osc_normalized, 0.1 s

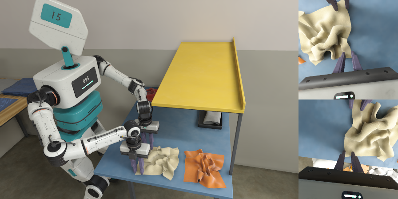R 511 -208 14, 0 0 -100, 99 11 0, 24. L 496 -41 14, 1 0 -100, -99 -10 -1, 24. Base. Camera 887 -815 841, -36 77 -52, 92 37 -9

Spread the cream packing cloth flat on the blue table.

[0.000, 0.000, 0.000, 0.000, 0.000, 0.000, 0.62, 0.000, 0.000, 0.000, 0.000, 0.000, 0.000, 0.63, 0.000, 0.000, 0.000]
